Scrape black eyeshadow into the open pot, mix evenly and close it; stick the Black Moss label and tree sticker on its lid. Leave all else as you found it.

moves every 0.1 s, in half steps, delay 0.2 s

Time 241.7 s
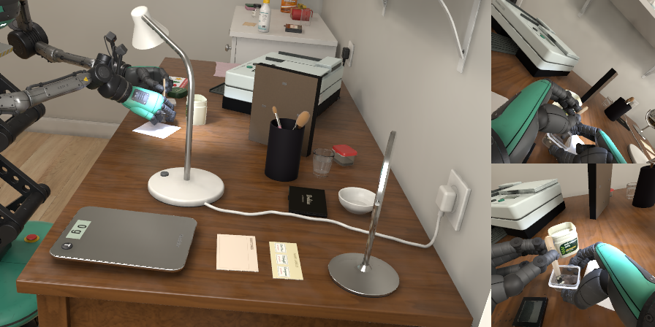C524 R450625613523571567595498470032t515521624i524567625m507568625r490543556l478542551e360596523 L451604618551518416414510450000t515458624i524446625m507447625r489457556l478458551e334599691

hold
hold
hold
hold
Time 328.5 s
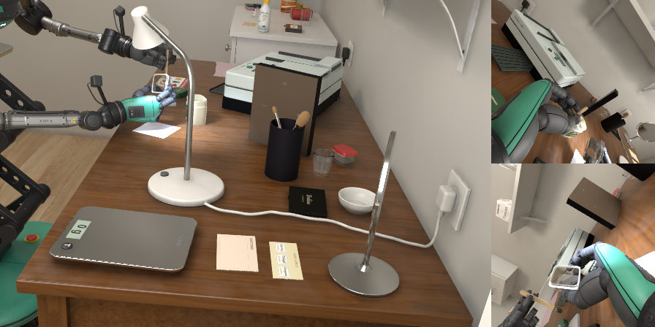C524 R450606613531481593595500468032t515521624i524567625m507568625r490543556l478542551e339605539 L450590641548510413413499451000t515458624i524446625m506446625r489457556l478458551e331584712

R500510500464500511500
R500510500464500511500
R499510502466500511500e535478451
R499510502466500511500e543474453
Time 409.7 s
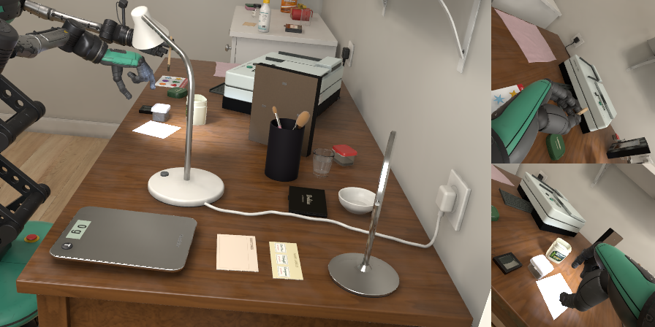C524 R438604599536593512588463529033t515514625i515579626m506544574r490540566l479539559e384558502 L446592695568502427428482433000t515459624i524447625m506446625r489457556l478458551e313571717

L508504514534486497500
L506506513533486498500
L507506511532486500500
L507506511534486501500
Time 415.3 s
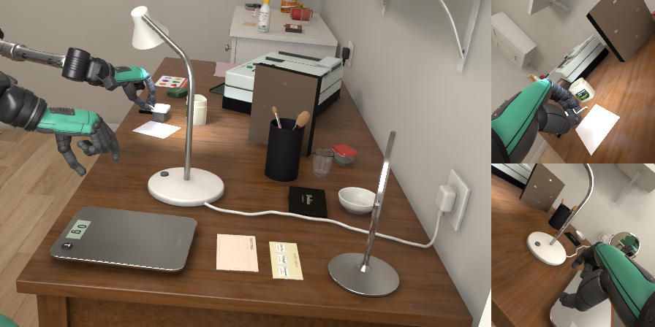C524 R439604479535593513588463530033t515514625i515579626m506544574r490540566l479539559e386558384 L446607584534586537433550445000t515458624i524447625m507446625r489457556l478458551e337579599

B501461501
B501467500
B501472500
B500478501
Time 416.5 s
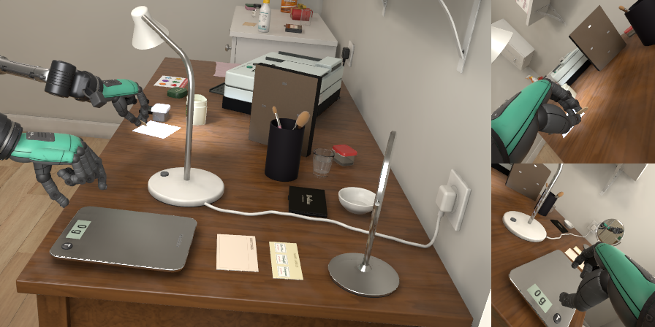C524 R439604452535593513587463531033t515514625i515579626m506544574r490540566l479539559e388558354 L446607558534586537433550445000t515458624i524447625m507446625r489457556l478458551e337579568

L532538493500470500500
L536546489500466500500
L529542489500470500500
L517538491500484500500
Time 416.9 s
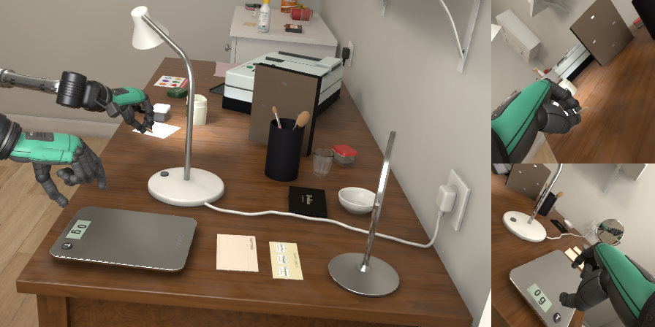C524 R439604452535593513587463531033t515514625i515579626m506544574r490540566l479539559e388558354 L450613557528586542442550436000t515458624i524447625m507446625r489457556l478458551e343585562

L505534496
L500524500
L500516500500500500500
L500512500
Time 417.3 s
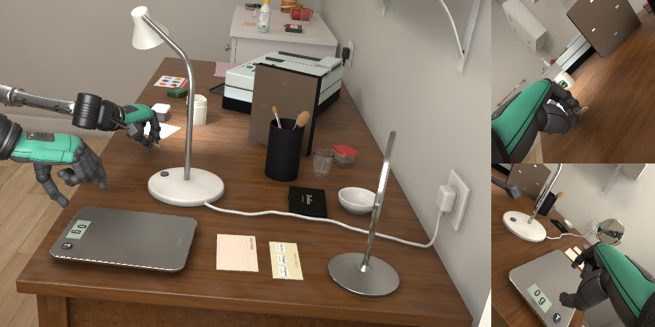C524 R439604452535593513587463531033t515514625i515579626m506544574r490540566l479539559e388558354 L453621556523586544449550430000t515458624i524447625m507446625r489457556l478458551e350592553

L500510500
hold
Lt503484493i498507497m499509495
hold
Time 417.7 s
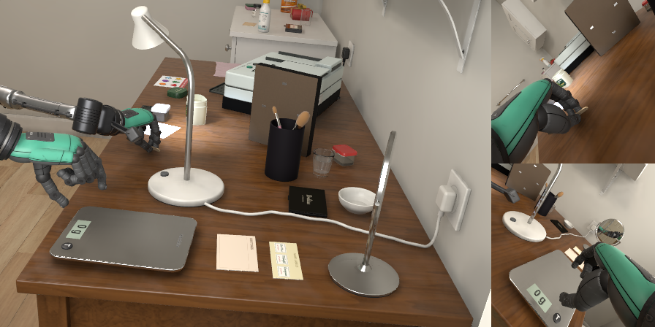C524 R439604452535593513587463531033t515514625i515579626m506544574r490540566l479539559e388558354 L453623556524586545450550430000t515458624i524446625m507446625r489457556l478458551e350592552

hold
L500502500t501492498i499504499m499505498
L500498500t500500501i500501500m500500501
L501496498t500501500i500499500m500499500
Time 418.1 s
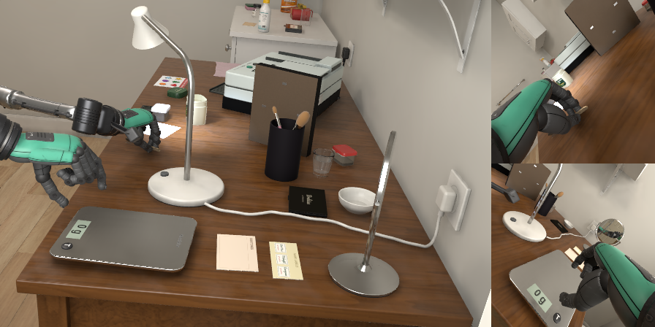C524 R439604452535593513587463531033t515514625i515579626m506544574r490540566l479539559e388558354 L453623556524586545449550430000t515458624i524446625m507446625r489457556l478458551e350592552

L501494498i500501500
L498494499t500500499i500500499m500500499
L500494500t500501500i500499500m500499500
L500496500t500508500i500492500m500492500r500501502l500501501
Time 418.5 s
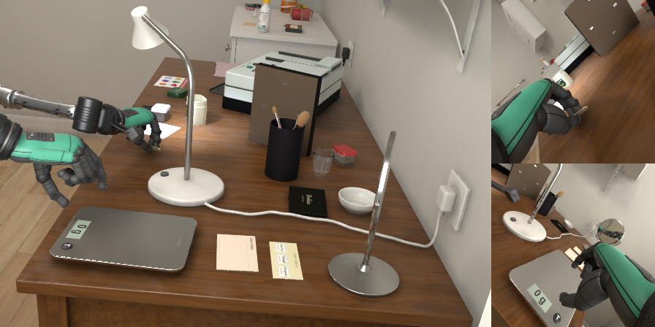C524 R439604452535593513587463531033t515514625i515579626m506544574r490540566l479539559e388558354 L454622556523586544449550430000t515460624i524444626m507444625r489457556l478458551e350592552

L500496500t500516500i499486500m500487500r500500504l501503503
L500494500t500513500i499489500m499490500r500500504l501502505
Li500495500r500501503
Lr501503504l500500502
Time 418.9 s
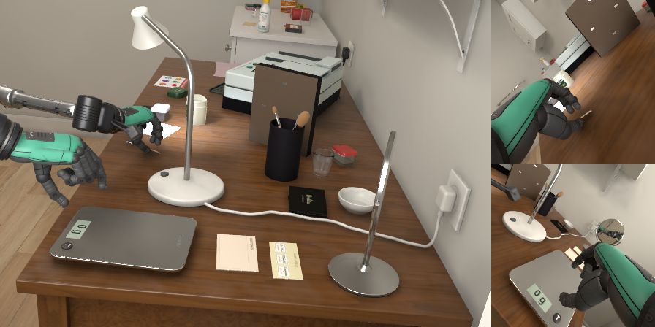C524 R439604452535593513587463531033t515514625i515579626m506544574r490540566l479539559e388558354 L453621556523586544449550430015t515467624i524438625m507437625r490458558l478460552e350592552

Lt500502500r501502504l500499503
Lr500501503
Lr500500502l500500502
Lr500500502l500500501
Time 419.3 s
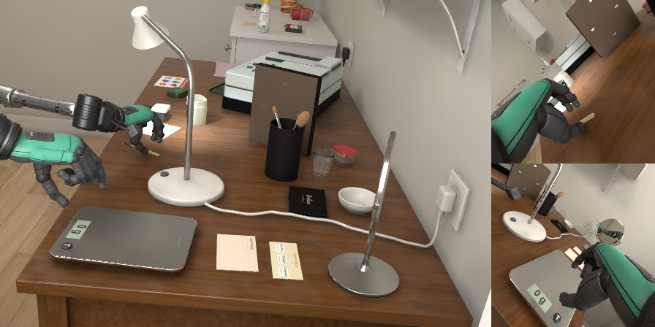C524 R439604452535593513587463531033t515514625i515579626m506544574r490540566l479539559e388558354 L453621556523586545449550430026t515474624i524432625m506432625r490460564l478460557e350592552

hold
Lt500502501l501500501
L499498497
hold
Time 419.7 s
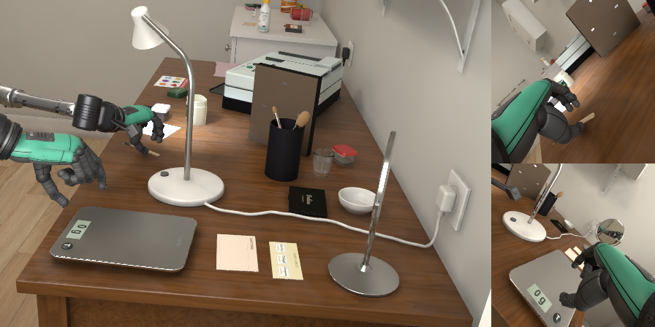C524 R439604452535593513587463531033t515514625i515579626m506544574r490540566l479539559e388558354 L453621556523586544449550430027t515474624i524432625m506432625r490460566l478460558e350592552

Ll500501501
hold
hold
L495486497t500501500
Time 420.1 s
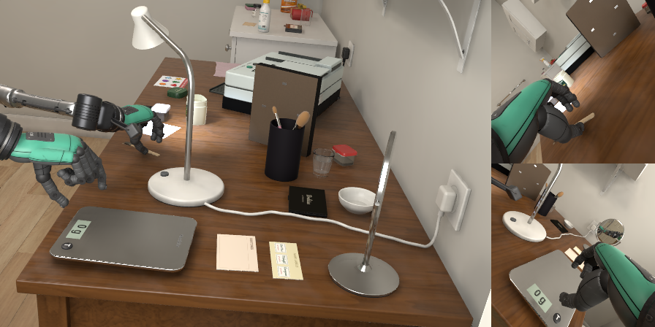C524 R439604452535593513587463531033t515514625i515579626m506544574r490540566l479539559e388558354 L453620555523586544449550430027t515475625i524432625m506432625r490460566l479461560e350592552

L491470492e501494510
L485460487t500499500
L480458482
L478456478
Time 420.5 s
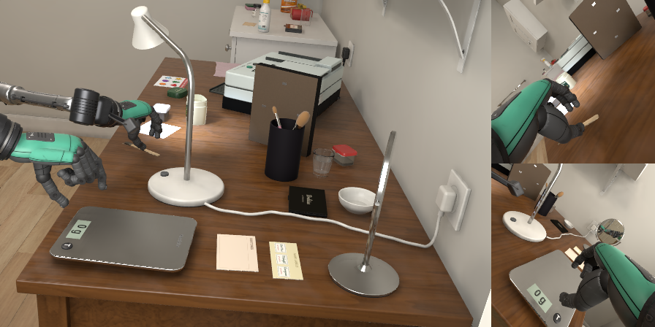C524 R439604452535593513587463531033t515514625i515579626m506544574r490540566l479539559e388558354 L452616554524586544449550430028t515475625i524432625m506432625r490460566l479461560e350592553

L476460477
L485476487
L496492495
hold
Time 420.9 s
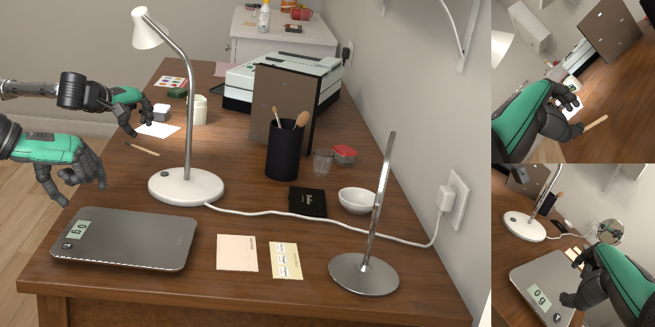C524 R439604452535593513587463531033t515514625i515579626m506544574r490540566l479539559e388558354 L447608549524586544449550430027t515474625i524432625m506432625r490460566l479461560e349591554

L500500500
hold
Lt500504500i499494501m500504498
Lt500515502i497482503m499516486
